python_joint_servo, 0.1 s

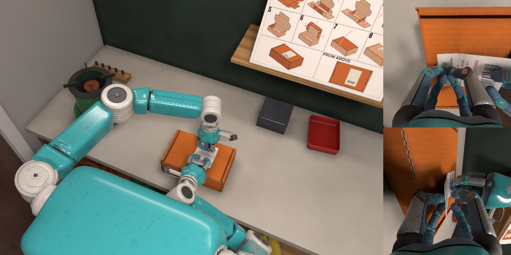R joints 31 9 -62 127 -31 -105 104, 398 -36 959, 90 3 -44, 33 -71 62, 17, tips 0 -12 119, 19 0 123, 0 19 123, -10 0 120. L joints 94 15 -82 68 94 -82 117, 478 -33 945, 1 -1 -100, -70 -72 0, 4, tips 0 9 123, 8 0 123, 0 -9 123, -9 0 123. Torso joints 456. Base. Camera -163 -227 1945, 56 23 -80, 39 -92 1
right.servo_j([0.533, 0.165, -1.088, 2.225, -0.533, -1.825, 1.823])
right.gripper.move(0.017)
right.move_thumb(0.000, -0.012, 0.119)
right.move_index(0.019, 0.000, 0.123)
right.move_middle(0.000, 0.019, 0.123)
right.move_ring(-0.010, 0.000, 0.120)
left.servo_j([1.632, 0.254, -1.431, 1.180, 1.649, -1.423, 2.034])
left.gripper.move(0.004)
left.move_thumb(0.000, 0.009, 0.123)
left.move_index(0.008, 0.000, 0.123)
left.move_middle(0.000, -0.009, 0.123)
left.move_ring(-0.009, 0.000, 0.123)
torso.move(0.456)
base.move(0.000, 0.000, 0.000)

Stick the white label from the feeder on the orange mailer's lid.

right.servo_j([0.534, 0.163, -1.091, 2.232, -0.534, -1.831, 1.820])
right.gripper.move(0.045)
right.move_thumb(0.000, -0.036, 0.123)
right.move_index(0.024, 0.000, 0.124)
right.move_middle(0.000, 0.024, 0.123)
right.move_ring(-0.035, 0.000, 0.122)
left.servo_j([1.621, 0.249, -1.440, 1.175, 1.642, -1.414, 2.032])
left.move_thumb(0.000, 0.009, 0.122)
left.move_index(0.009, 0.000, 0.123)
left.move_middle(0.000, -0.008, 0.123)
